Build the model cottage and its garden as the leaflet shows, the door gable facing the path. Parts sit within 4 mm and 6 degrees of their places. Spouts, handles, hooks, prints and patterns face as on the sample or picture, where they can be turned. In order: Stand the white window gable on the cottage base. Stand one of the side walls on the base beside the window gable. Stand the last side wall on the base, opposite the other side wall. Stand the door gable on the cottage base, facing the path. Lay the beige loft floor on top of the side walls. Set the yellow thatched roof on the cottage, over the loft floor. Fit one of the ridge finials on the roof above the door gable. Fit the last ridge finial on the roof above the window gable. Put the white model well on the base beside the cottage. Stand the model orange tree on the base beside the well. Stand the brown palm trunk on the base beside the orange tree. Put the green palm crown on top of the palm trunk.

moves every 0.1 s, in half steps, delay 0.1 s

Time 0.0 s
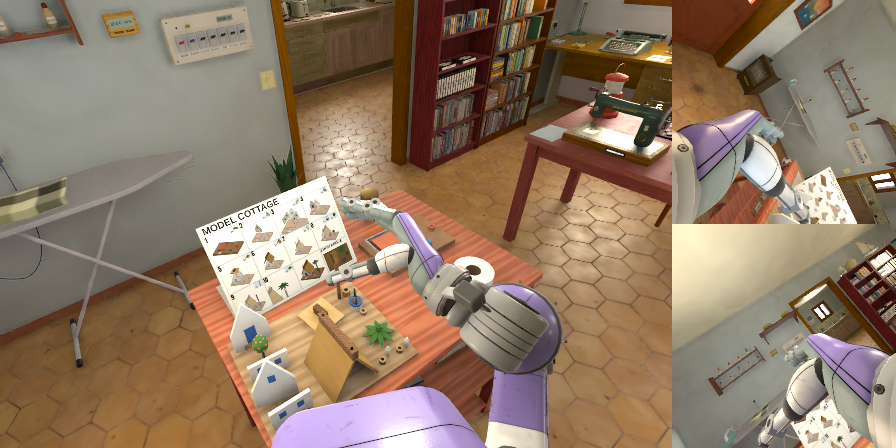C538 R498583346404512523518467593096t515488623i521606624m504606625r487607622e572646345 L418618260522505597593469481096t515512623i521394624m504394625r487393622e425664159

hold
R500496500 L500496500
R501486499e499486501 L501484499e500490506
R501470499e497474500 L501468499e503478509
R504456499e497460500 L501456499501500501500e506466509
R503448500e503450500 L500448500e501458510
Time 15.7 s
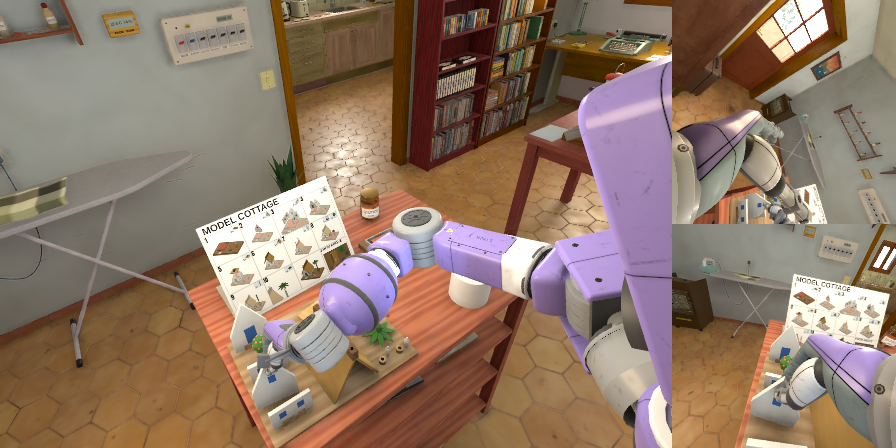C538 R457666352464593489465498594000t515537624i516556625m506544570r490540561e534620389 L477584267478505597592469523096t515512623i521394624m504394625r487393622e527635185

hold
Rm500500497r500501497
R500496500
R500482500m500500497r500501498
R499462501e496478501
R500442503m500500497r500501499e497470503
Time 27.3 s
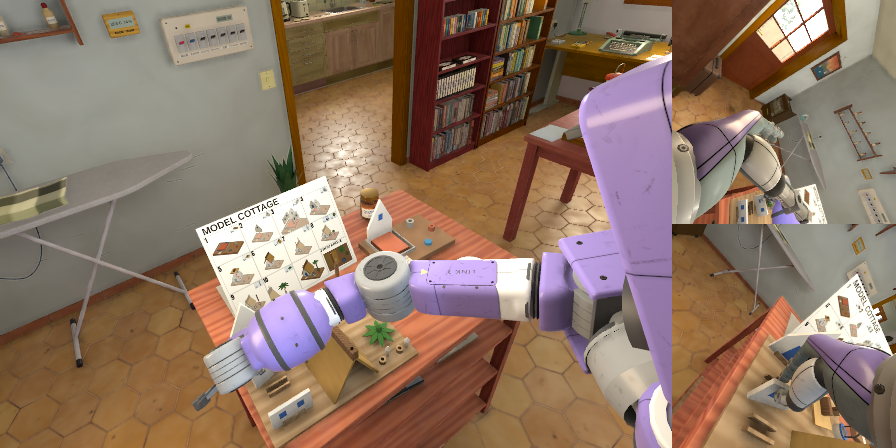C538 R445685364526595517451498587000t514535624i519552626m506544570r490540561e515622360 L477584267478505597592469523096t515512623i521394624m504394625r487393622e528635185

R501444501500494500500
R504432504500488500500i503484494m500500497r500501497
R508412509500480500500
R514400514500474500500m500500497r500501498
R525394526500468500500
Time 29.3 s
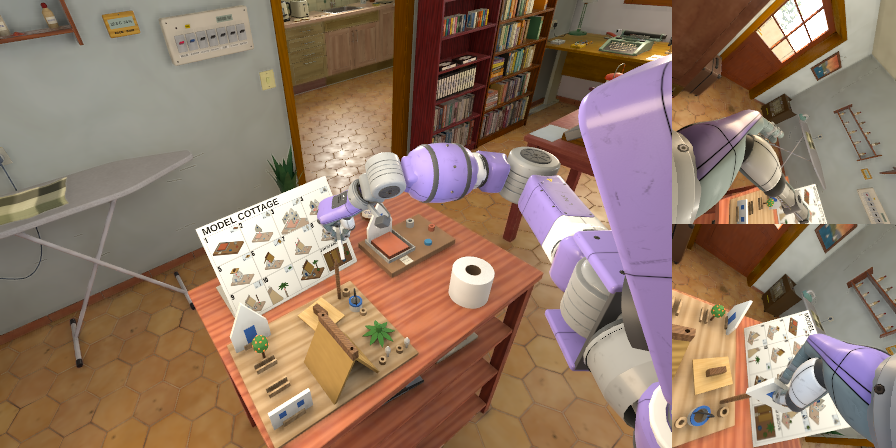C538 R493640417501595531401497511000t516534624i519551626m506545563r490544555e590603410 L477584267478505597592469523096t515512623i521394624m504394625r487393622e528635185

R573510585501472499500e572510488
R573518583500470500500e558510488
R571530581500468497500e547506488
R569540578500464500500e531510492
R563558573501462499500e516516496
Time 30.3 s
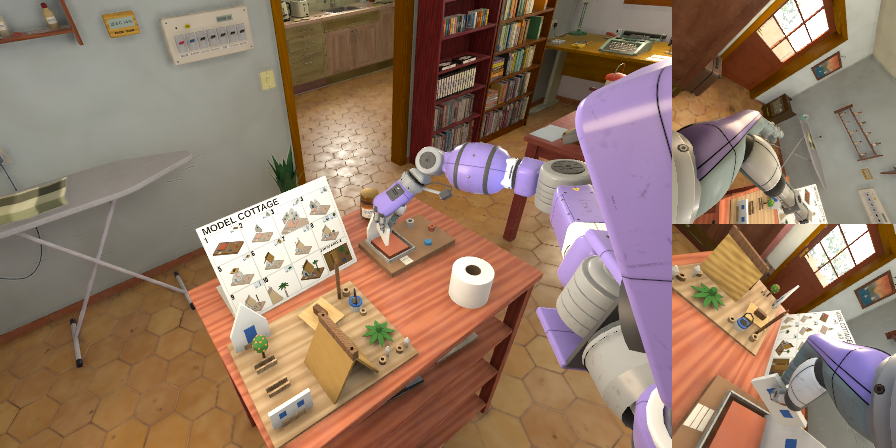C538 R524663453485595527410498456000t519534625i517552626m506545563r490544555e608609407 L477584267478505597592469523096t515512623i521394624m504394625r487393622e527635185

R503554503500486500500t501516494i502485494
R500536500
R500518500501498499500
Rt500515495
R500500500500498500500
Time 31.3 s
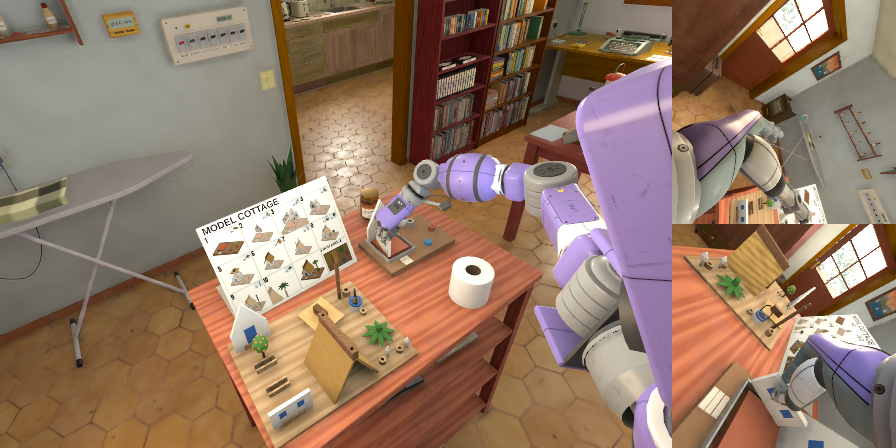C538 R525675454481595525416498446000t519535624i516553626m507545563r490544555e602610408 L477584267478505597592469523096t515512623i521394624m504394625r487393622e527635185

Rt499513496i502486495
Ri502487495
Rt500512496
hold
hold
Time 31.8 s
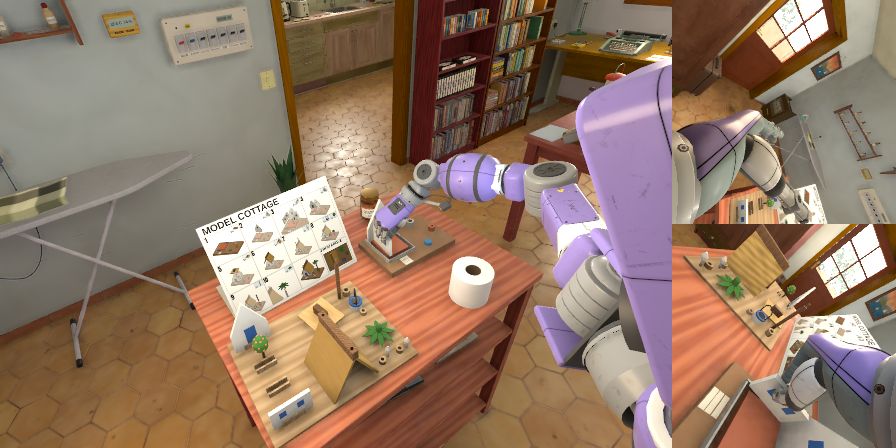C538 R525675454481595525416498446000t517535624i516553626m507545563r490544555e602610408 L477584267478505597592469523096t515512623i521394624m504394625r487393622e527635185

R500500500500496503500t500511496i502488495
R499502499501492504500
R499502499501488504500
R497502500501486504500
R499502501501488504500
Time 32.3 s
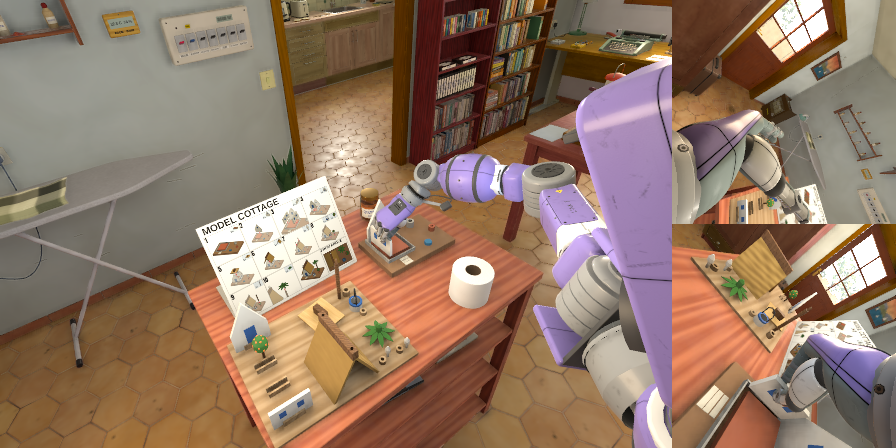C538 R525675454477594524419496441000t516535624i516553626m507545563r490544555e602611408 L477584267478505597592469523096t515512623i521394624m504394625r487393622e527635185

R499502501501492504500
hold
hold
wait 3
R500500500499504501500
R499502501499510501500
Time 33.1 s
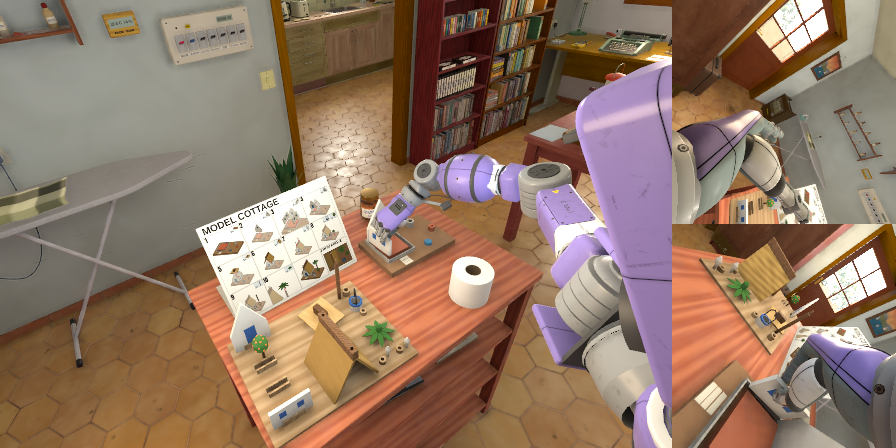C538 R524676454474594524423495437000t516535624i516553626m507545563r490544555e600611409 L477584267478505597592469523096t515512623i521394624m504394625r487393622e527635185

R497504506500512503500
R496506507501508501500
R497510506500504500500
R496512504500502500500
R497514503
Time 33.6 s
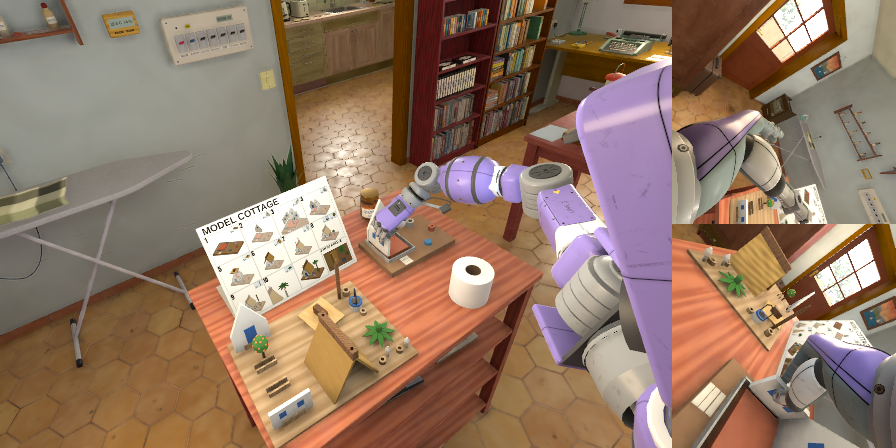C538 R524677455475593525419494442000t516535624i516553626m507545563r490544555e601611408 L477584267478505597592469523096t515512623i521394624m504394625r487393622e527635185

R499514501
R501516501
R500514500
R500510500
hold
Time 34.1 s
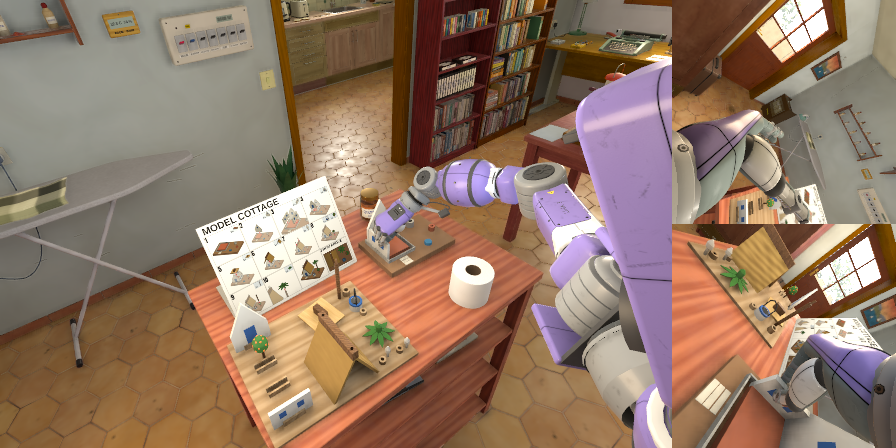C538 R524681456475593526418494443000t516535624i516553626m507545563r490544555e599611409 L477584267478505597592469523096t515512623i521394624m504394625r487393622e527635185

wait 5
R501502499
hold
hold
R500502500
hold
Rt500508497i502491497
Rt500503499i500497499
R500500500t500499500i500501500
Rt500499500i500501500
R500498500t500498500i500502500
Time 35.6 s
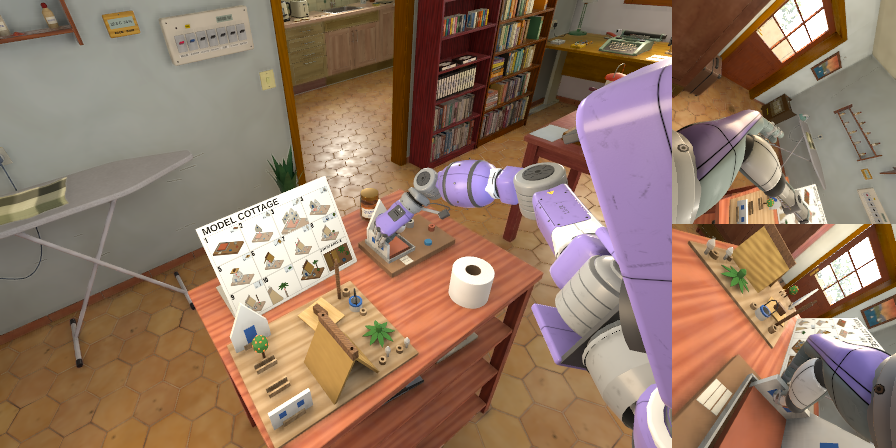C538 R524681456475593526418494443001t515533624i516554626m507545563r490544555e599611409 L477584267478505597592469523096t515512623i521394624m504394625r487393622e527635185

R499484499t500498500
R499464499t500494500i499507499m500500502r500499502
R500438500t500492500i499511499r500499505
R500416500t500495501i499510500m500499507r500499505
R500398500t500499500m500499504r500499505
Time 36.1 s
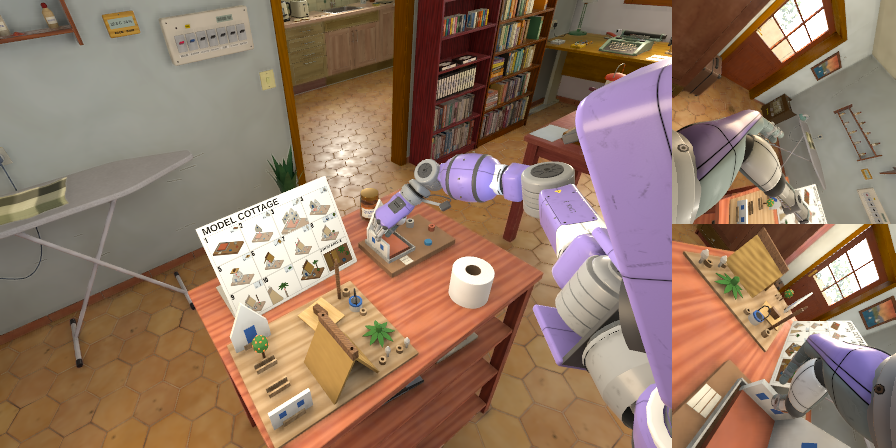C538 R523674455475593526418493443010t515528624i516561625m507545564r490543558e601611408 L477584267478505597592469523096t515512623i521394624m504394625r487393622e527635185

R500388500m500499506r500499505
R500384500m500500505r500498504
R500388500m500500505r500499503
R500398500e486494503 Le501500501
R499418501t500500501
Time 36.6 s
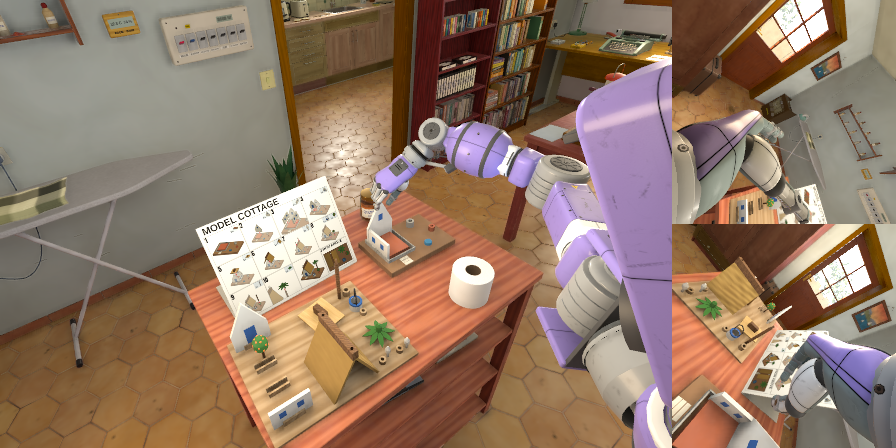C538 R524644455475593526418494443014t515527624i515567626m507543573r490540565e604607408 L477584267478505597592469523096t515512623i521394624m504394625r487393622e527635185

R499438501
R500460500
R500480500
hold
hold
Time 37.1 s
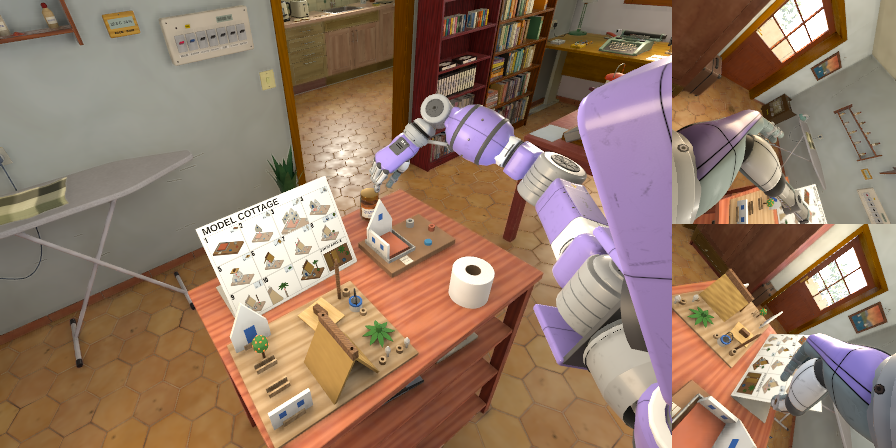C538 R524632456475593526418493443014t515527625i515567626m507543574r490541566e602606409 L477584267478505597592469523096t515512623i521394624m504394625r487393622e527635185

hold
R497500497499500499500
R494500494497500497500
R487500487494502494500
R483500480494504491500
R475500471493506487500
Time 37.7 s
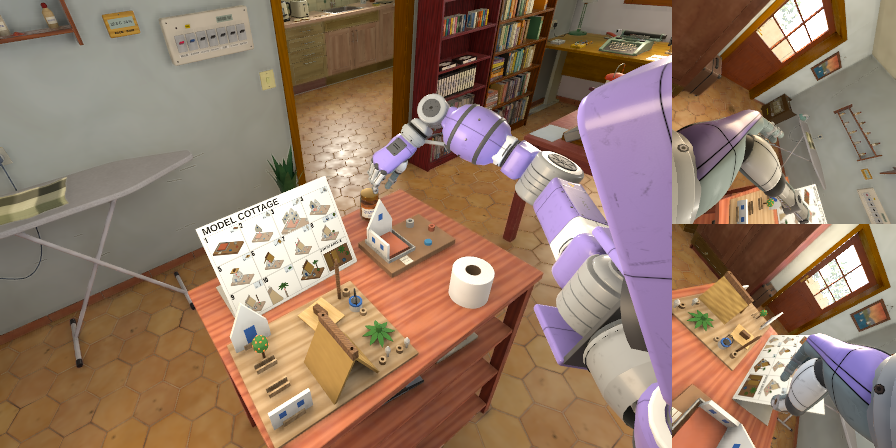C538 R522632454477595523418494444014t515527625i515567626m507543574r490541566e600605409 L477584267478505597592469523096t515512623i521394624m504394625r487393622e527635185

R471500464490508484500
R465500459487512482500
R462500453487514479500
R458500446489518474500
R455500437490520473500
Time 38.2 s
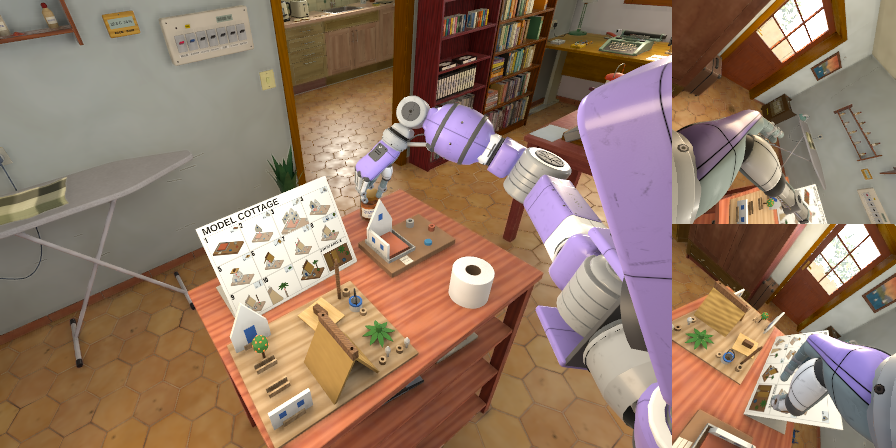C538 R514632443495599515412503452014t515527625i515567626m507543574r490541566e594604410 L477584267478505597592469523096t515512623i521394624m504394625r487393622e527635185

R454500433492524474500
R451502430493528473500
R450504426496532473500
R448502419497536475500
R450502418502538479500e448488495
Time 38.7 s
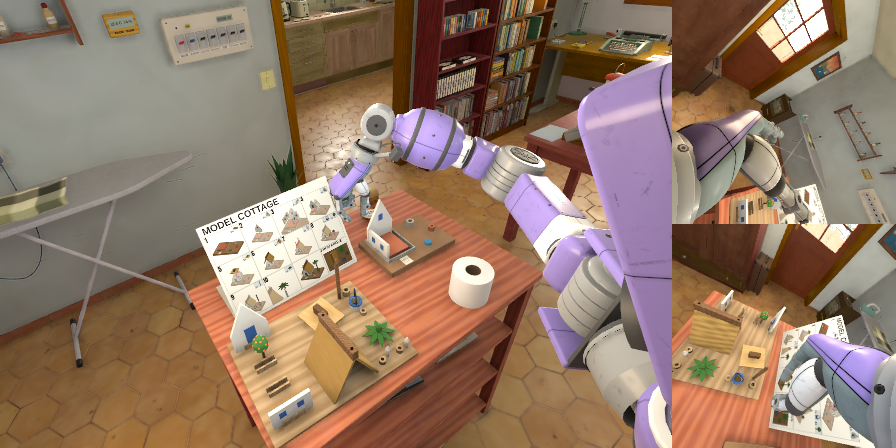C538 R503633425521597508406523474014t515527625i515567626m507543574r490541566e582602410 L477584267478505597592469523096t515512623i521394624m504394625r487393622e527635185

R451504416504540482500e446488494
R451506413507544485500e444490491
R451506410509546489500e442492490
R451504410510546496500e442494484
R453506409510546501500
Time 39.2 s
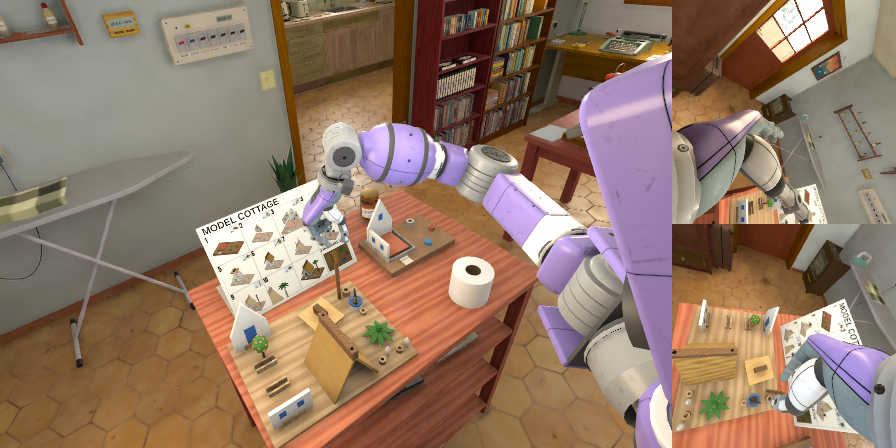C538 R491633403536593501407536510014t515527625i515567626m507543574r490541566e568599408 L477584267478505597592469523096t515512623i521394624m504394625r487393622e528635185

R454506408510546507500
R457504411510546513500
R458504409508544517500
R464504412505542520500
R467502415504540524500
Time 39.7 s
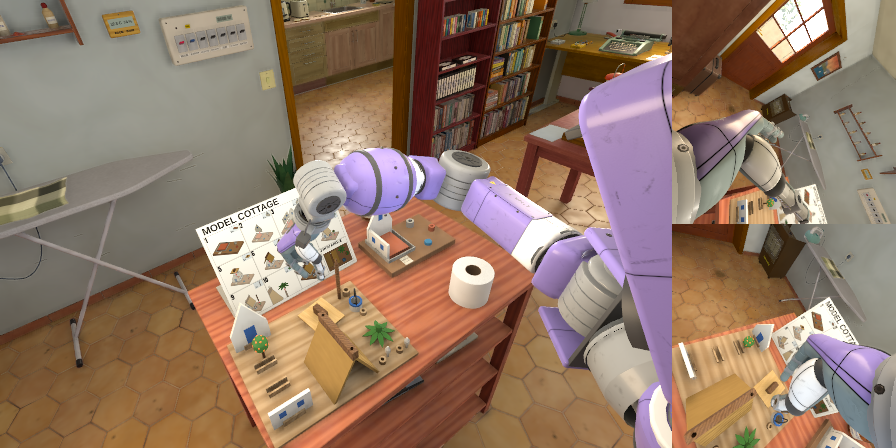C538 R479635380527596497416525549014t515527625i515567626m507543574r490541566e554598403 L477584267478505597592469523096t515512623i521394624m504394625r487393622e527635185

R470500418501536527500
R472498421500534528500
R478496426497530528500
R479494431494528528500
R484494435491524528500
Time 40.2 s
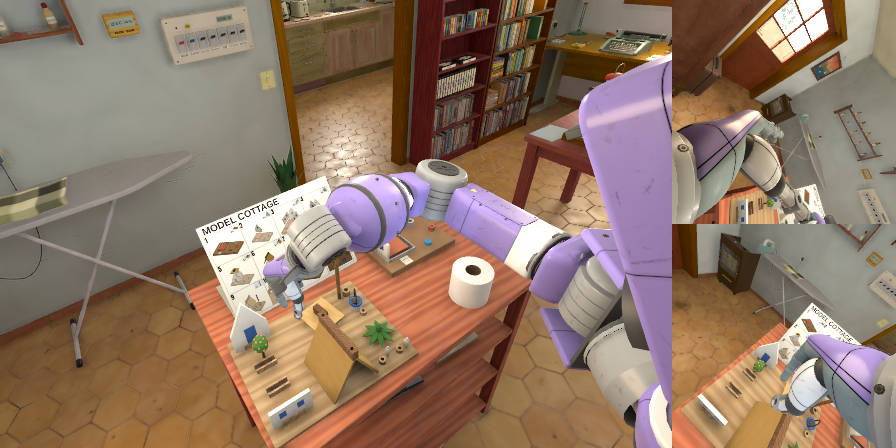C538 R470635359502600492431507572014t515527625i515567626m507543574r490541566e542599397 L477584267478505597592469523096t515512623i521394624m504394625r487393622e527635185

R488492442491520525500
R491492450493518524500
R492494458491516520500
R495496463491512517500
R497494472493508513500
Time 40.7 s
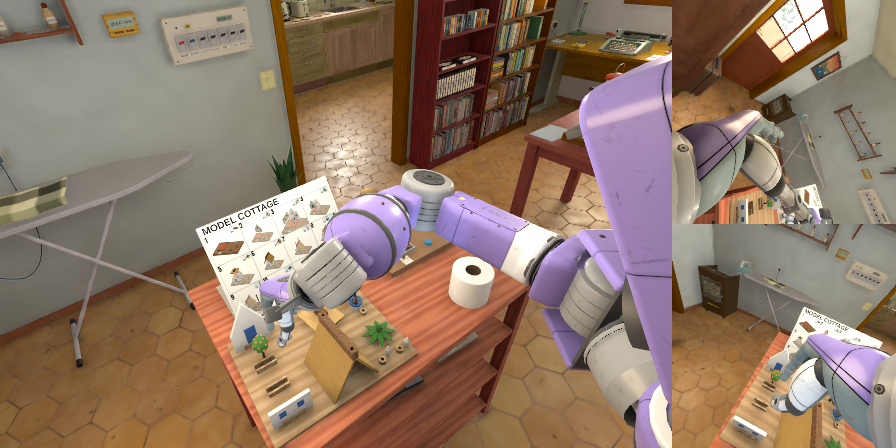C538 R466633346479597487444499583014t515527625i515567626m507543574r490541566e535600391 L477584267478505597592469523096t515512623i521394624m504394625r487393622e527635185

R499496482496506510500
R499498490
R499500496
hold
hold
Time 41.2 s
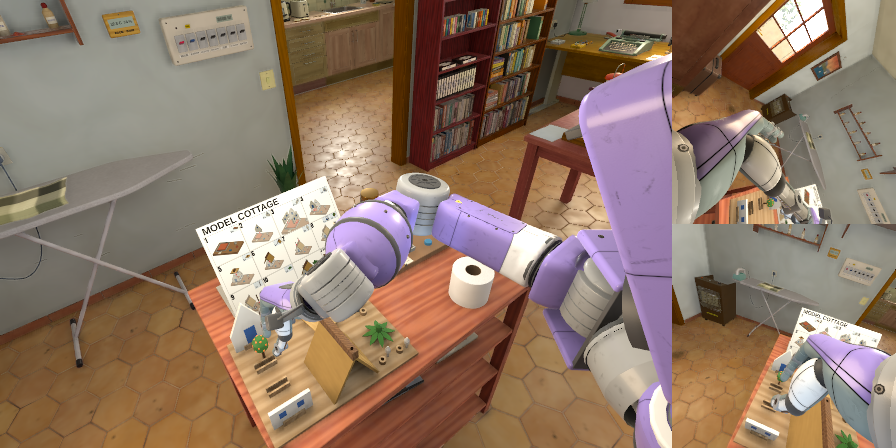C538 R466632342473595485447498585014t515527625i515567626m507543574r490541566e533601390 L477584267478505597592469523096t515512623i521394624m504394625r487393622e527635185

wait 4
R500498500
hold
R500500500499500501500
hold
R500498500t500498500i500502500
R500482500t500496500i500504500
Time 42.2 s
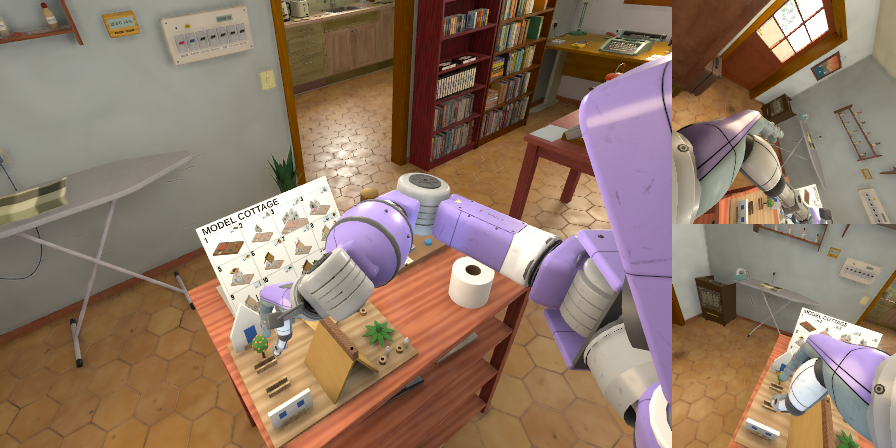C538 R466632342473595485447498585014t515527625i515567626m507543574r490541566e533601390 L477584267478505597592469523096t515512623i521394624m504394625r487393622e527635185

R500474500
R500508500
R500556500
R500594500e507536507
R500604500e507540504
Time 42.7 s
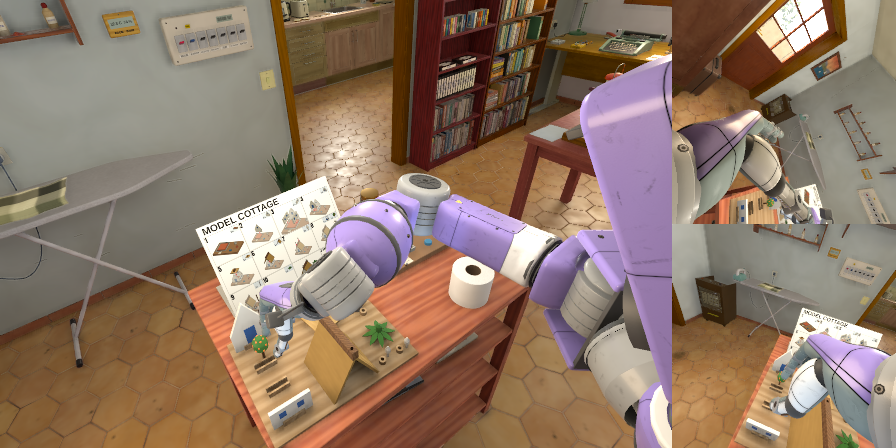C538 R466634342473595485447498585019t515523625i515571626m507544574r490541566e533602390 L477584267478505597592469523096t515512623i521394624m504394625r487393622e527635185

R500606500e507542504
R500606500e504548499
R500602500e504544499
R500600500e504542496
R500584500e504536496
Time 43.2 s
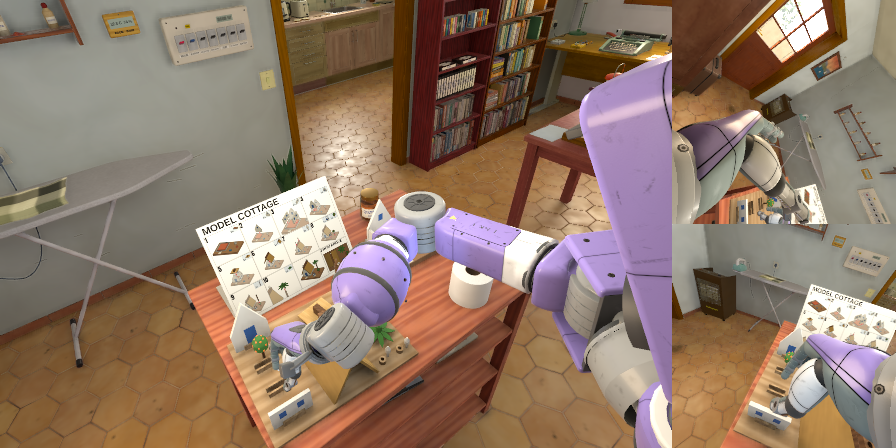C538 R466658342473595485447498585020t515523625i515571626m507544574r490541566e534614390 L477584267478505597592469523096t515512623i521394624m504394625r487393622e528635185

R500572500e503532494
R500550500e501522496
R500530500
R500514500
hold
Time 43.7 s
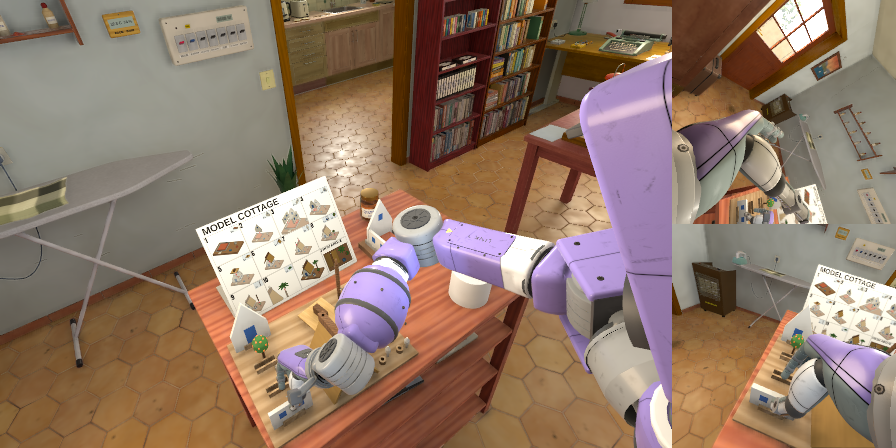C538 R466676342473595485447498585020t515523625i515571626m507544574r490541566e535620389 L477584267478505597592469523096t515512623i521394624m504394625r487393622e528635185

R500500500
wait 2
R500510500t500507500i500494500
R501522501500500503500
R501530501t500507500i500494500
R500532500t500506500i500494500
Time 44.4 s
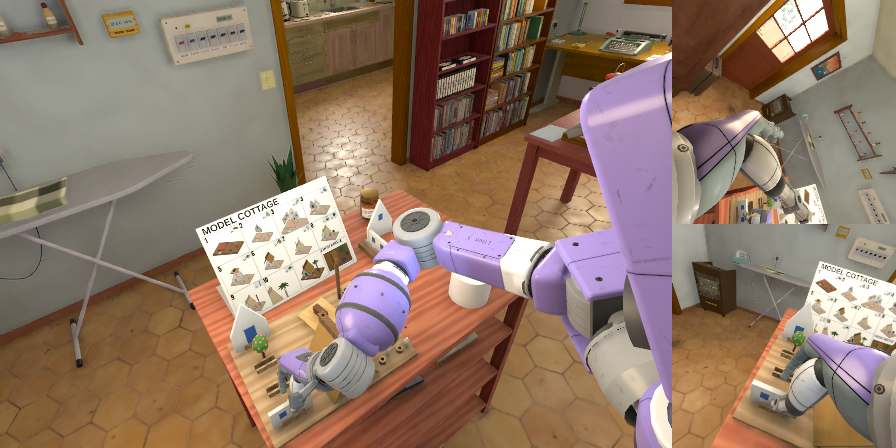C538 R466679342472595485447498585013t515528625i515566626m507543574r490541566e535622389 L477584267478505597592469523096t515512623i521394624m504394625r487393622e528635185

R499526499t500505500i500494500
R500518500t500506500i501494500
R500510500t500506500i501494500
Rt500506500i501494500
R500500500t499502500i500495500
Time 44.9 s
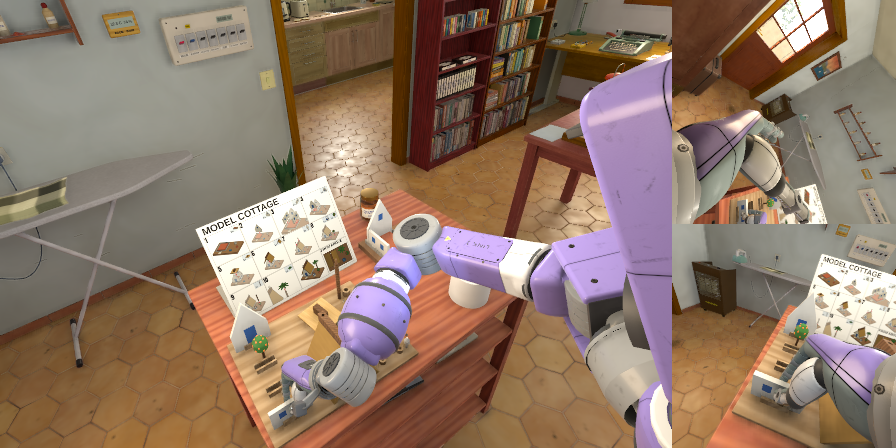C538 R466685342472595485447498585000t515536625i516558626m507544574r490541566e535625388 L477584267478505597592469523096t515512623i521394624m504394625r487393622e528635185

Rt500505498i501494498
Rt501510496i502490496m500500497r500500498
Rt501515494i502488494r500500497
Rt501514495i502488495m500500497
Ri502487495m500500497r500500497
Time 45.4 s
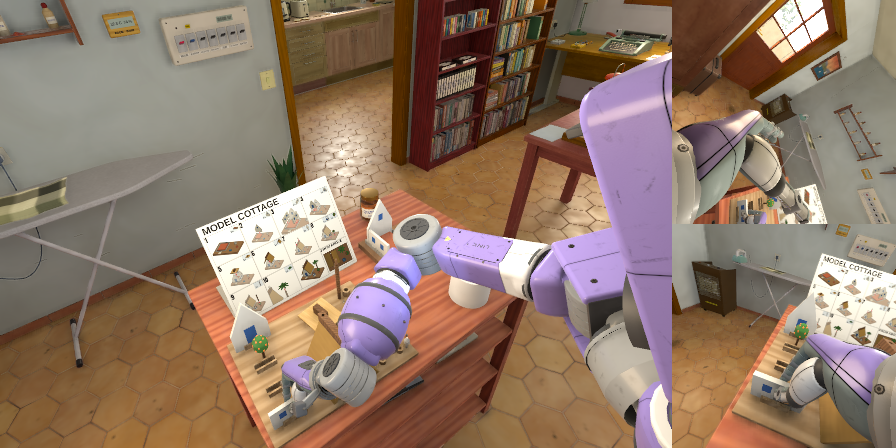C538 R466685342472595485447498585000t515537624i516556626m507544572r490541564e535625388 L477584267478505597592469523096t515512623i521394624m504394625r487393622e528635185

Rm500500497r500500497
Rm500500497
R500496500m500500497r500500497
R500482500
R500462500m500500497r500501497e497478506
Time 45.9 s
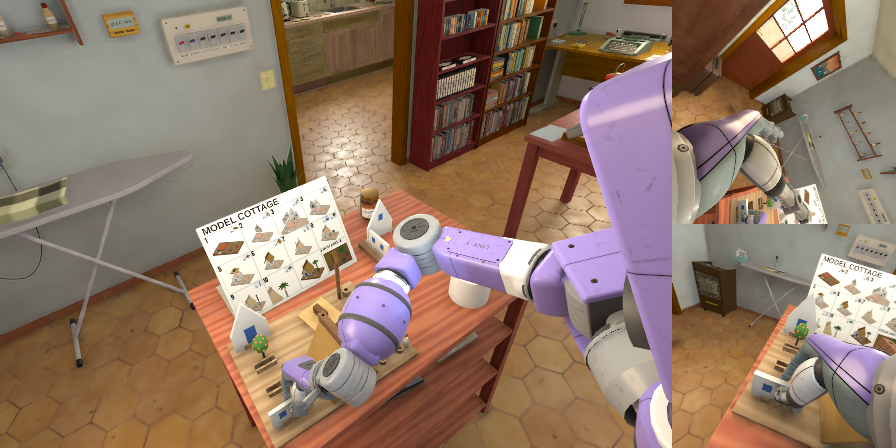C538 R466685342472595485447498585000t515538624i516556626m507544567r490541560e535625388 L477584267478505597592469523096t515512623i521394624m504394625r487393622e528635185

R501440501497504500500e499470510
R501424504493508501500e501466513
R506406511490512504500t502513496m500501498r500501499e510462518
R511394520489514506500e517458523
R520392531487518504500e528456531
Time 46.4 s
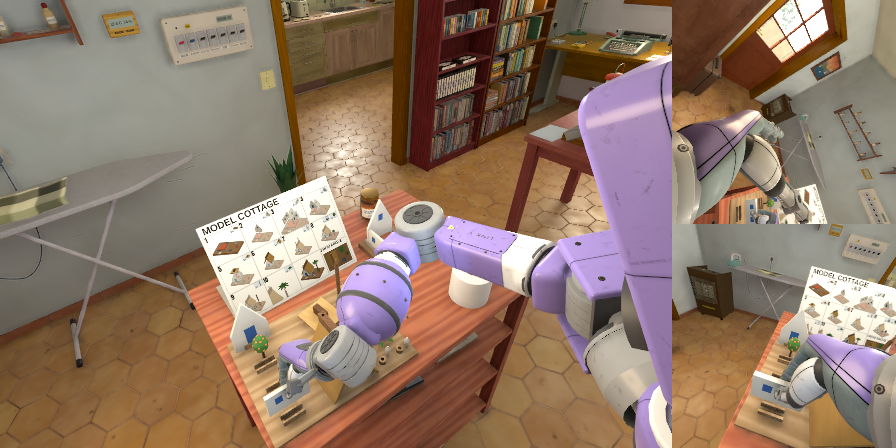C538 R466672343470594483450500587000t515538624i516556626m507544565r490542557e536618391 L477584267478505597592469523096t515512623i521394624m504394625r487393622e527635185

R528398545484520504500e539460534
R536408563484522504500e555462541
R543424575486526503500e563468542
R549442587492530500500e565474537
R552458592496534496500e562480532
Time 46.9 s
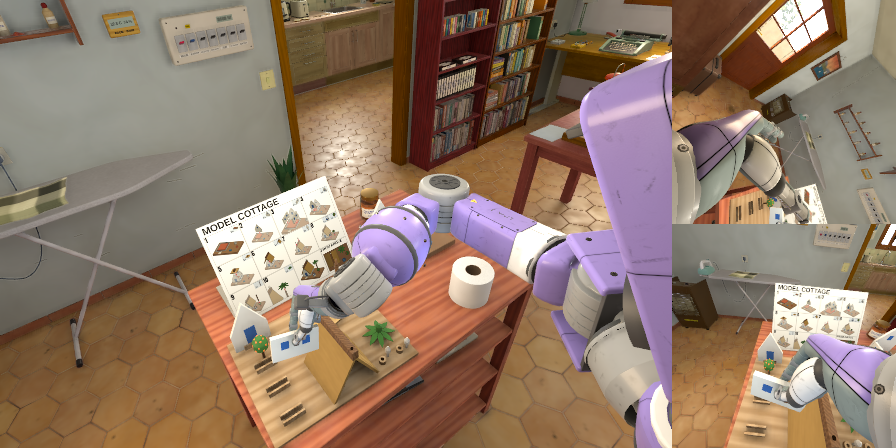C538 R474644356461589477468510594000t515538624i516556626m507545563r490542556e548608400 L477584267478505597592469523096t515512623i521394624m504394625r487393622e528635185

R554476595497534494500e565488529
R557488598497534494500e570492526
R559498602497532494500e580492525
R558506605499530493500e582490521
R556516599499526493500
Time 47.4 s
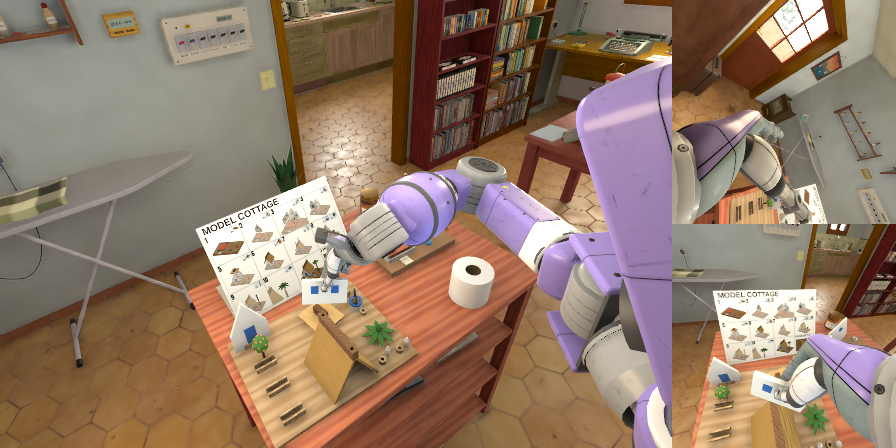C538 R488638381459590486497514599000t515538624i516556626m507545563r490542556e566604408 L477584267478505597592469523096t515512623i521394624m504394625r487393622e527635185

R557520601497526494500
R557522601499524496500
R559522600499524496500
R557522598499524496500
R556522599499524496500
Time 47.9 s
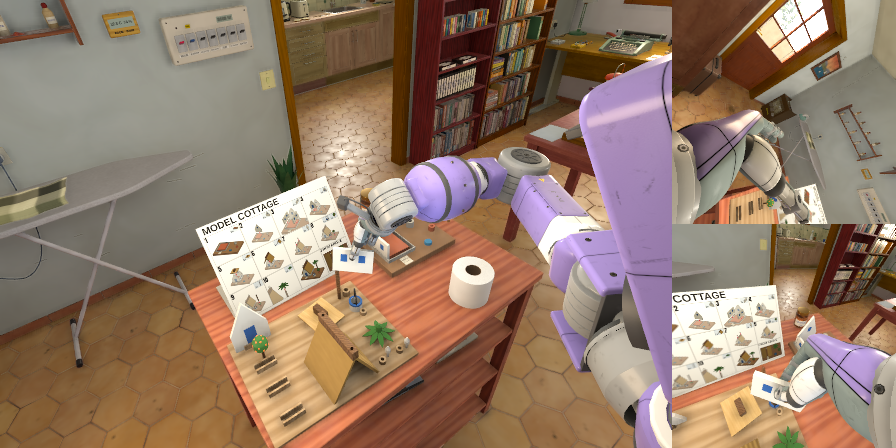C538 R503643407461592493520516597000t515538624i516556626m507545563r490542556e587602410 L477584267478505597592469523096t515512623i521394624m504394625r487393622e528635185

R556524599499524496500
R556524599499524496500
R557524601499526496500e537500495
R556522597499524496500
R557522601499524496500
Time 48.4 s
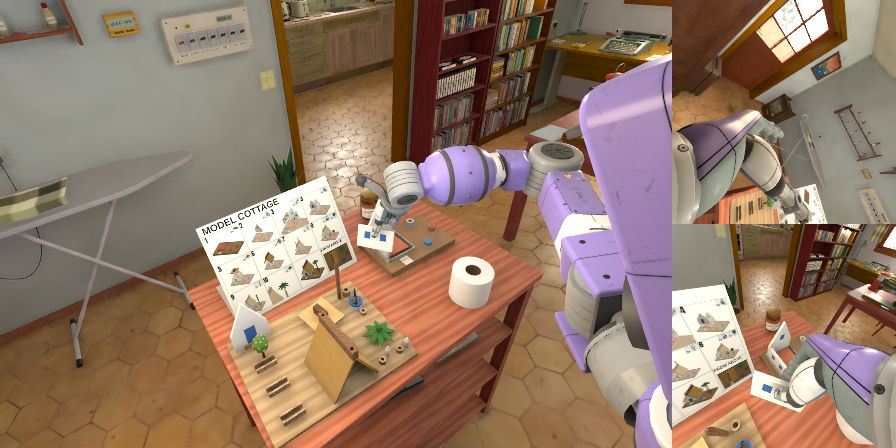C538 R517648430463593498539517591000t515538624i516556626m507545563r490542556e601600409 L477584267478505597592469523096t515512623i521394624m504394625r487393622e528635185

R557524601500524494500
R556528599500526494500
R552534592500528497500
R546544581503530494500
R536552565507532493500
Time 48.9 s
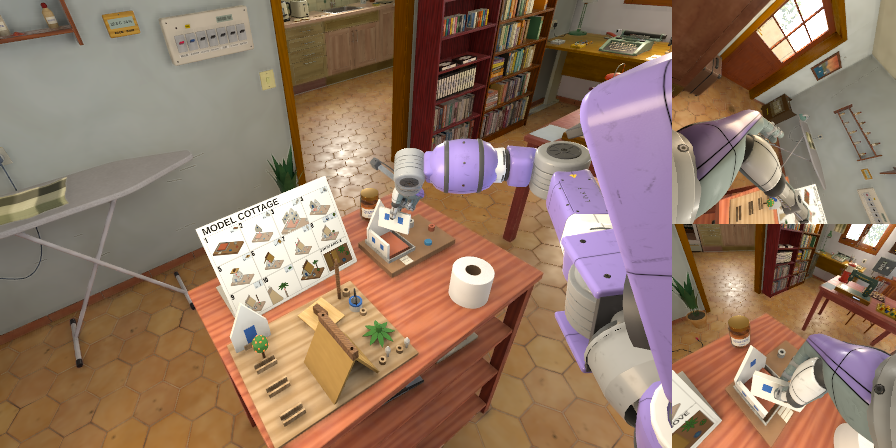C538 R533656458468595505561516578000t515538624i516556626m507545563r490542556e603600408 L477584267478505597592469523096t515512623i521394624m504394625r487393622e528635185

R524556544513534490500
R515558527518534487500
R506550511518528487500
R501546504514524489500
R500538503510516493500
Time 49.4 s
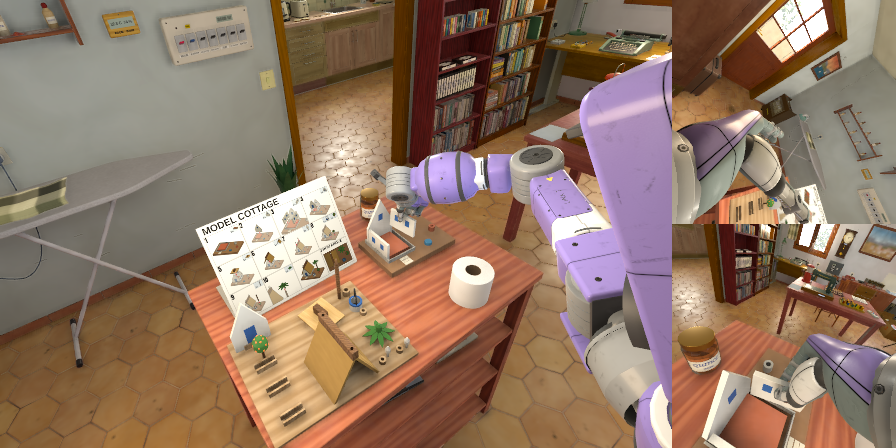C538 R540669469480595523581503559000t515538624i516556626m507545563r490542556e593603410 L477584267478505597592469523096t515512623i521394624m504394625r487393622e528635185

R500528500506510497500
R500516500
hold
hold
hold
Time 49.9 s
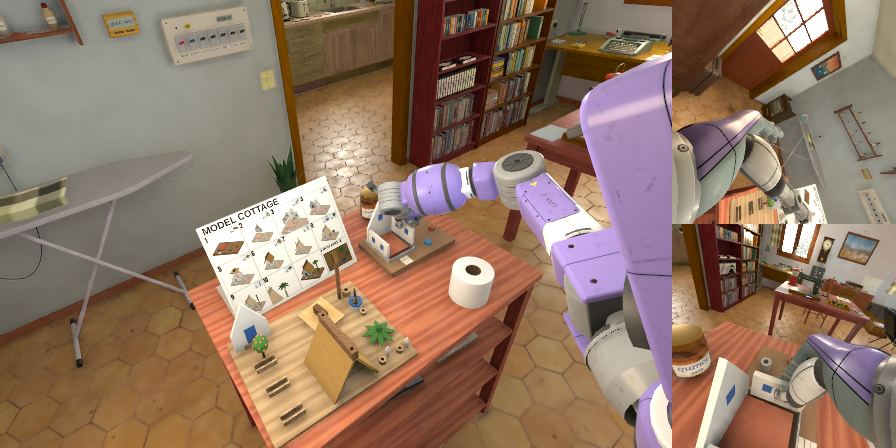C538 R540675470485595529585498552000t515538624i516556626m507545563r490542556e588605410 L477584267478505597592469523096t515512623i521394624m504394625r487393622e528635185

hold
R499502501500504497500t503513496r500501499
R496504504500508497500
R491508508500506497500
R493510510
R496512507
R497512503
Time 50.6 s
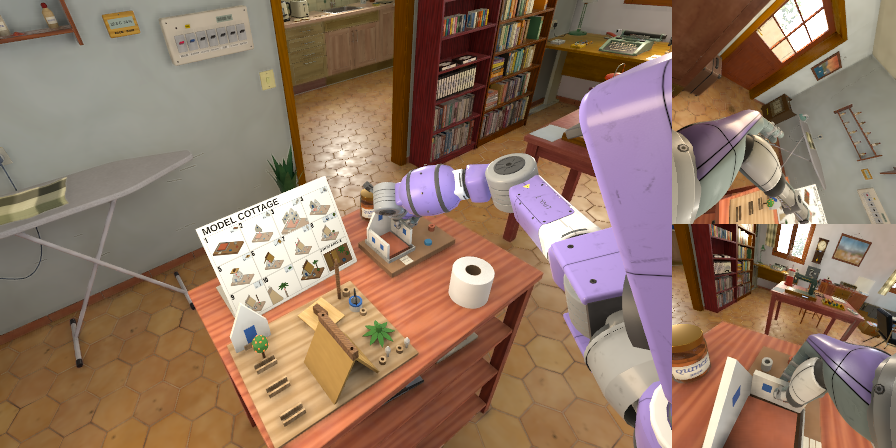C538 R539677471488595529587496549000t516538625i516556626m507545563r490543555e584607410 L477584267478505597592469523096t515512623i521394624m504394625r487393622e528635185

R500512500500502500500
R500514500
R500516500
R500516500
hold
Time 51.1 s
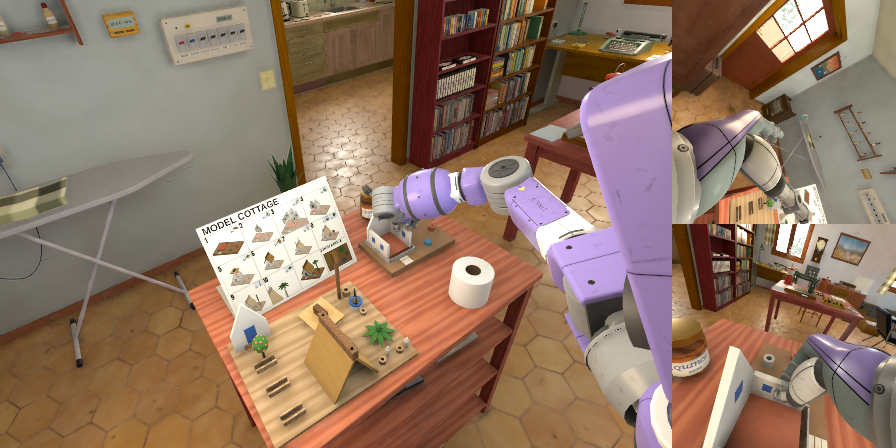C538 R539680472488595529587496548000t516538625i516556626m507545563r490543555e582608410 L477584267478505597592469523096t515512623i521394624m504394625r487393622e528635185

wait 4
Rt501506498i501493498
R500500500t500501500i500499500
Rt500499500i500501500
R500496500t500498500i500501500
R500484500t500498500i500502500
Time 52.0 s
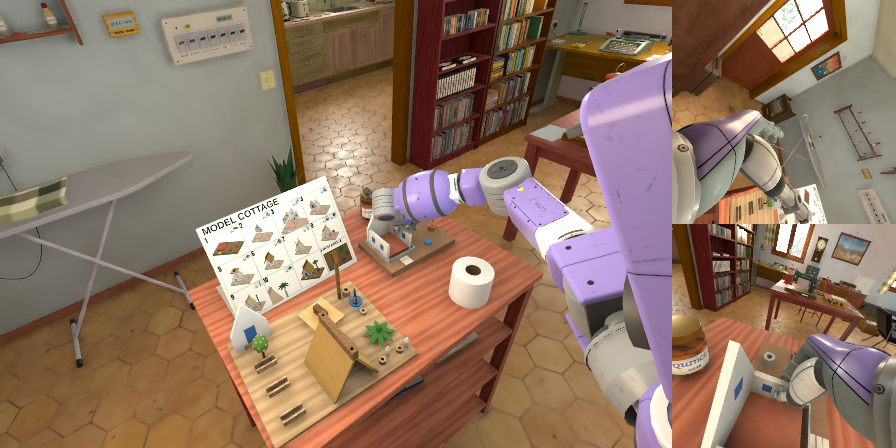C538 R539681472488595529587496548000t515537625i516558626m507545563r490543555e582608410 L477584267478505597592469523096t515512623i521394624m504394625r487393622e528635185

R499466499500496500500t500497500i499503500
R494442494500488500500t500492499i499508499m500498503r500498504
R485426487500478500500t500487499i499512499m500498504r500497506
R468422473499468501500m500499507r500498508
R451432459499462501500t500494500i500505500
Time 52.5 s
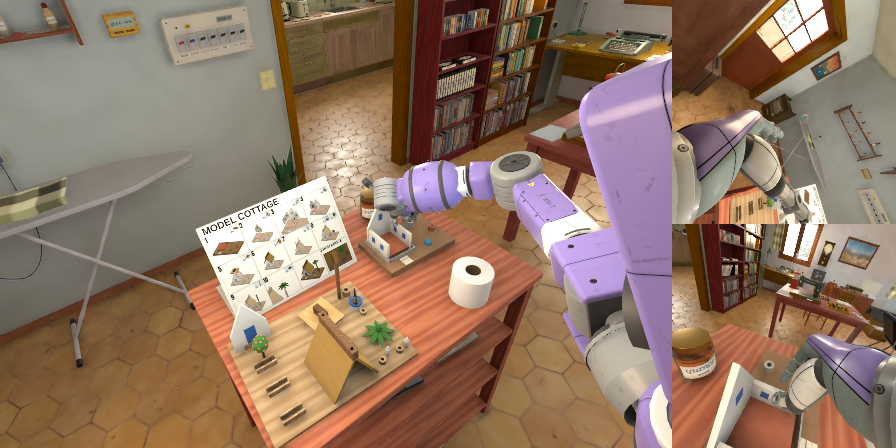C538 R537671470486595528583496555011t515529624i515566625m507543566r490541559e587605410 L477584267478505597592469523096t515512623i521394624m504394625r487393622e528635185

R437446447500460503500m499501506r500500504
R428464441500460503500
R420476433500462503500r500500502
R416486429499464501500
R413490426499464501500m500500501
